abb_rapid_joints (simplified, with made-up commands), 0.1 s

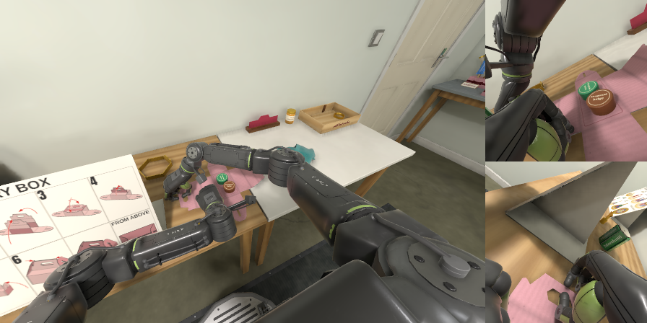R joints 71 13 -82 60 103 -57 -55, 536 41 -1, 0 4 -100, -1 100 4, 3, tips 18 32 107, 19 56 108, 7 44 67, -10 40 60, -21 40 54. L joints 54 5 -90 101 -6 -96 100, 469 -84 12, 40 -10 -91, -91 -15 -38, 0, tips 21 -44 80, 17 -47 124, 6 -44 74, -10 -40 66, -22 -39 59. Torso joints 348. Base. Head -24 43. Camera 99 -34 545, 67 -30 -68, -41 -91 0
T_ROB_R: MoveAbsJ [70.6,12.9,-81.6,60.2,103.0,-57.2,-54.7], v10, fine, tool0;
T_ROB_R: g_MoveTo 3.1;
T_ROB_R: Set_thumb [17.8,31.8,106.8];
T_ROB_R: Set_index [19.0,56.1,108.2];
T_ROB_R: Set_middle [6.7,43.7,67.5];
T_ROB_R: Set_ring [-10.1,40.3,59.6];
T_ROB_R: Set_little [-21.2,39.8,54.2];
T_ROB_L: MoveAbsJ [54.3,5.3,-89.9,100.5,-5.9,-95.7,100.0], v10, fine, tool0;
T_ROB_L: g_MoveTo 0.0;
T_ROB_L: Set_thumb [20.9,-44.0,80.2];
T_ROB_L: Set_index [17.4,-46.7,124.0];
T_ROB_L: Set_middle [6.2,-43.7,74.1];
T_ROB_L: Set_ring [-10.0,-40.4,66.0];
T_ROB_L: Set_little [-22.0,-38.7,59.5];
Set_torso [347.6];
Set_base [0.0,0.0,0.0];
Set_head [-24.1,43.0];

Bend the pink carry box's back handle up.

T_ROB_R: MoveAbsJ [67.5,15.9,-76.6,62.1,107.1,-56.0,-59.9], v200, fine, tool0;
T_ROB_R: g_MoveTo 0.0;
T_ROB_R: Set_thumb [17.8,34.5,103.9];
T_ROB_R: Set_index [20.0,49.3,104.4];
T_ROB_R: Set_middle [6.7,43.7,65.2];
T_ROB_R: Set_ring [-9.8,40.9,57.5];
T_ROB_R: Set_little [-21.2,40.7,52.4];
T_ROB_L: MoveAbsJ [54.0,5.2,-90.1,100.2,-5.7,-95.4,100.1], v40, fine, tool0;
T_ROB_L: Set_thumb [20.9,-44.2,80.2];
T_ROB_L: Set_index [18.1,-45.2,124.0];
T_ROB_L: Set_middle [6.2,-43.1,74.2];
T_ROB_L: Set_ring [-10.1,-40.4,66.6];
T_ROB_L: Set_little [-22.0,-38.8,59.4];
